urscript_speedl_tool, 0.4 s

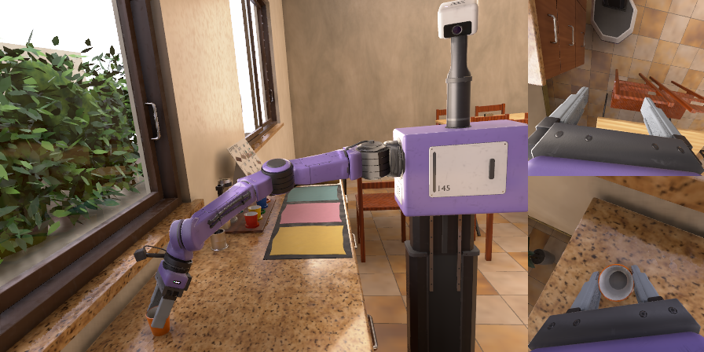R -314 499 783, -46 86 -22, -44 0 90, 54. L 596 168 693, 0 100 0, 99 0 -16, 94. Base. Camera 543, -2 23 97, 99 10 0

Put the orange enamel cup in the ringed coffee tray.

speedl(in_tool([0.056, -0.002, -0.105, 0.00, 0.00, 0.00]), a=5) # right
rq_move(118) # right
speedl(in_tool([0.000, 0.000, 0.000, 0.00, 0.00, 0.00]), a=5) # left
rq_move(0) # left
set_base([0.000, 0.000, 0.000])
